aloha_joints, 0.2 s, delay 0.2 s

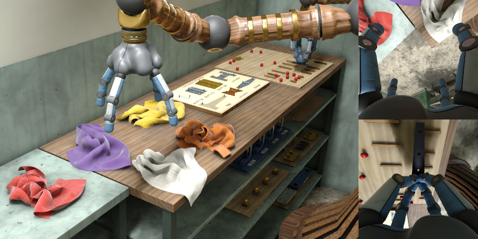R joints 93 81 -100 136 77 -92 -87, 417 -430 81, -3 -1 -100, -65 76 1, 3, tips 0 -11 179, 12 0 180, -1 11 180, -12 0 180. L joints 19 78 61 80 -71 -115 -1, 520 799 259, 0 0 -100, 0 -100 0, 195, tips 0 110 179, 110 0 179, 0 -110 179, -110 0 179. Torso joints 275. Base. Camera -95 1694 746, 43 -79 -43, -87 -49 2
[0.333, 1.358, 1.063, 1.392, -1.240, -2.014, -0.023, 1.00, 0.000, 0.110, 0.179, 0.110, 0.000, 0.179, 0.000, -0.110, 0.179, -0.110, 0.000, 0.179, 1.629, 1.407, -1.740, 2.377, 1.344, -1.602, -1.516, 0.01, 0.000, -0.011, 0.179, 0.012, 0.000, 0.180, -0.001, 0.011, 0.180, -0.012, 0.000, 0.180, 0.275, 0.000, 0.000, 0.000]

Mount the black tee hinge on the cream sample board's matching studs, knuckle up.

[0.333, 1.358, 1.064, 1.392, -1.240, -2.015, -0.024, 1.00, 0.000, 0.110, 0.179, 0.110, 0.000, 0.179, 0.000, -0.110, 0.179, -0.110, 0.000, 0.179, 1.375, 1.356, -1.721, 2.394, 1.331, -1.655, -1.254, 0.00, 0.000, -0.005, 0.176, 0.001, 0.000, 0.174, 0.000, 0.001, 0.174, -0.003, 0.000, 0.175, 0.276, 0.000, 0.000, 0.000]
